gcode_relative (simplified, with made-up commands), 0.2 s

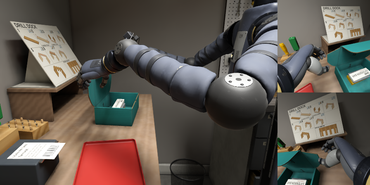R 692 -213 176, 18 81 -56, 98 -13 13, 31, tips 15 24 124, 21 70 125, 4 70 125, -12 70 121, -28 72 109. L 623 179 178, 26 -58 -77, -96 -11 -24, 34, tips 15 -23 124, 21 -71 125, 4 -71 125, -12 -71 121, -28 -74 109. Base. Camera 333 835 339, 19 -94 -27, -98 -20 0

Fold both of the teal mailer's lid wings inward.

T1 G91 G1 X0.0 Y0.0 Z0.0 A0.0 B0.0 C0.0 S30.8
T2 G91 G1 X13.5 Y0.4 Z-0.7 A-7.3 B1.1 C2.5 S32.1
T2 M100 (middle) 0.0 1.1 0.1
T2 M100 (little) 0.0 0.9 0.0
